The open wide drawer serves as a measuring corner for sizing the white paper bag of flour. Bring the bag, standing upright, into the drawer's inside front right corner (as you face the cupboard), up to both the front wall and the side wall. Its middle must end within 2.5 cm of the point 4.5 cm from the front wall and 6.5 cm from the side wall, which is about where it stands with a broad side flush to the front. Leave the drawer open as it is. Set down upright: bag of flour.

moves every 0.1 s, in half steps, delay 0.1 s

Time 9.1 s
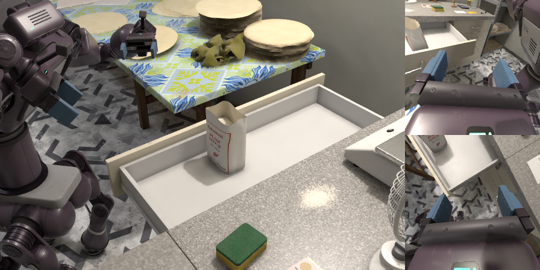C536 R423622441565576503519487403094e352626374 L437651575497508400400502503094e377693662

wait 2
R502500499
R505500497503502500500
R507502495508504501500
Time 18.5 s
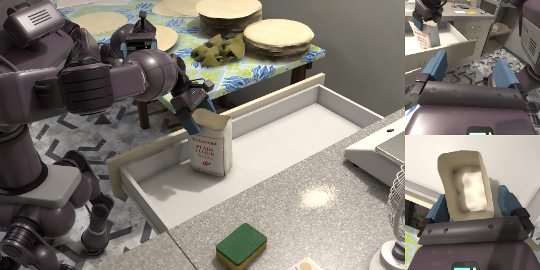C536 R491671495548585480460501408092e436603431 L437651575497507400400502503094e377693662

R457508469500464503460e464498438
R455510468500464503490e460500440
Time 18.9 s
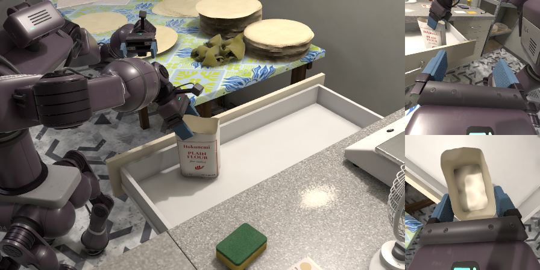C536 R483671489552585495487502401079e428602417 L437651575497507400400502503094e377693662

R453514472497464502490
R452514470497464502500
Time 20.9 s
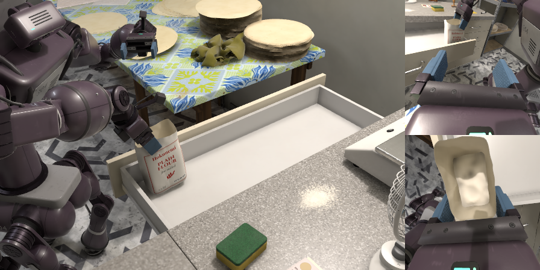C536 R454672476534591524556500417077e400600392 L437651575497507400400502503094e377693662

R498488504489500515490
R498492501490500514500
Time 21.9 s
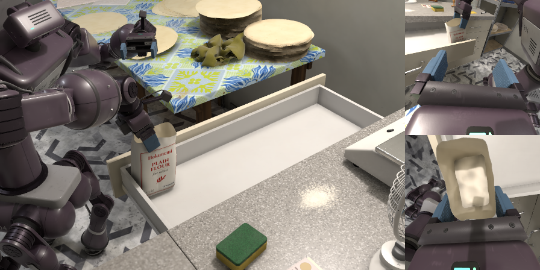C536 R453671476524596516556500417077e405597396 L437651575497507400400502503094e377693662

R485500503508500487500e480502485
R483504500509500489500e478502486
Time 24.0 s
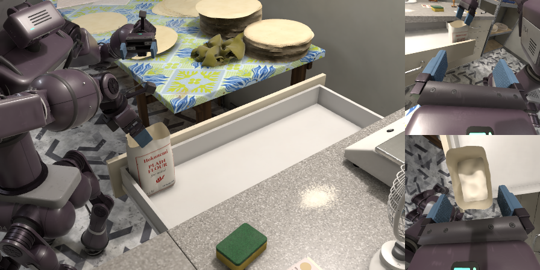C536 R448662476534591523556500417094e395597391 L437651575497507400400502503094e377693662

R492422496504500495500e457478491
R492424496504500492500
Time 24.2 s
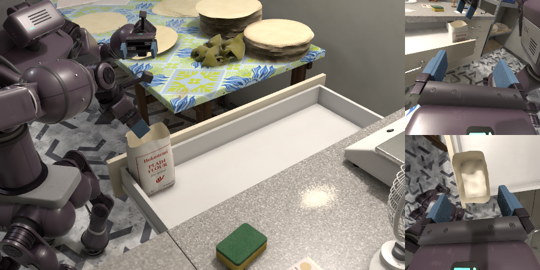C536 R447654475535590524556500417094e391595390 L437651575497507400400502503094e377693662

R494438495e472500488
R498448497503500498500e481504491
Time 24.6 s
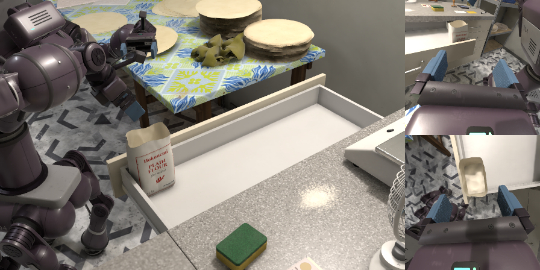C536 R446641474538588526556500417094e384593388 L437651575497507400400502503094e377693662

hold
hold
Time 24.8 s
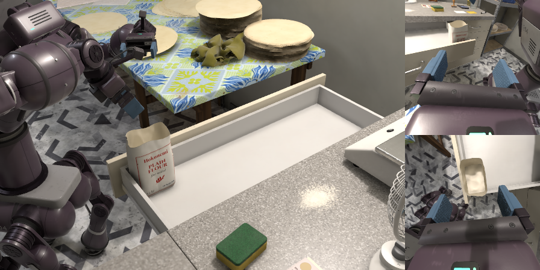C536 R446640474539588526556500417094e383593387 L437651575497507400400502503094e377693662

hold
hold
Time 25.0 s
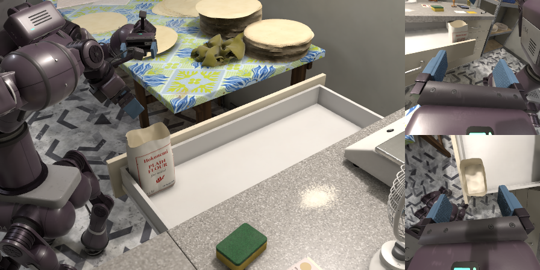C536 R446640474539588526556500417094e383593387 L437651575497508400400502503094e377693662

hold
hold
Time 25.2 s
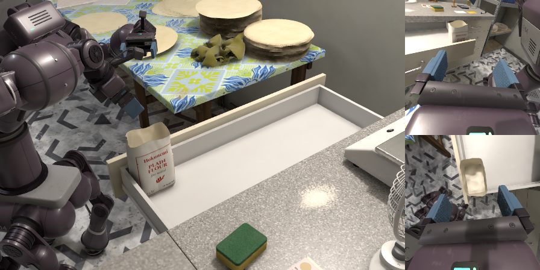C536 R446640474539588526556500417094e383593387 L437651575497507400400502503094e377693662

hold
hold
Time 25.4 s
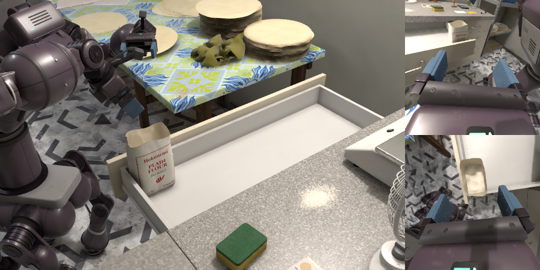C536 R446640474539588526556500417094e383593387 L437651575497507400400502503094e377693662

hold
hold
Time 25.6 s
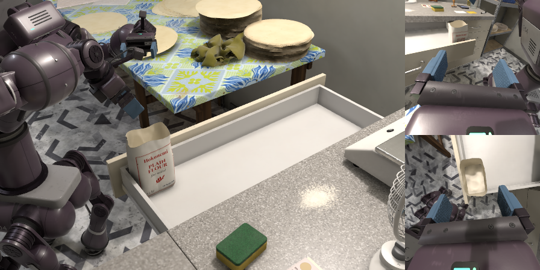C536 R446640474539588526556500417094e383593387 L437651575497507400400502503094e377693662

done
